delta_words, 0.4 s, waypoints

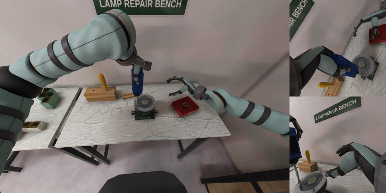R 129 336 365, -89 44 10, -7 -36 93, 63, tips 13 2 105, 18 77 105, 3 77 105. L -29 246 321, -4 100 1, -31 0 -95, 32, tips 28 -14 104, 14 -61 106, 3 -56 105. Base. Head -4 40. Camera 535, 1 74 67, 100 -1 0

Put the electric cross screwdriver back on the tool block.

R away 1 open 1t500500500i500501500m500500500 L left 1 up 2 away 2 ccw 13 tipright 1 close 12t479461485i503527491m501504499 B500500500 E500500
